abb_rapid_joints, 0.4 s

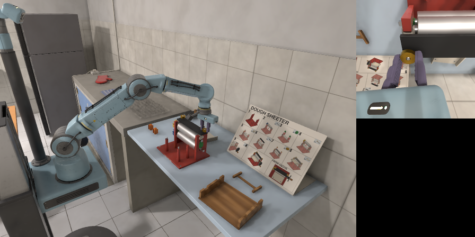R joints 19 50 0 56 -26 87 -56, 683 -213 186, -1 0 -100, -20 98 0, 27. Torso joints 516. Base. Camera -29 -1004 752, 51 74 -44, 82 -57 1
MoveAbsJ [18.9,50.4,0.3,56.5,-26.1,87.3,-55.6], vmax, fine, tool0;
g_MoveTo 26.8;
Set_torso [515.5];
Set_base [0.0,0.0,0.0];

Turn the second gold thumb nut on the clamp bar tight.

MoveAbsJ [13.8,52.8,-11.5,52.1,-18.0,90.0,-9.2], vmax, fine, tool0;
g_MoveTo 0.0;
Set_base [-0.2,0.0,0.0];
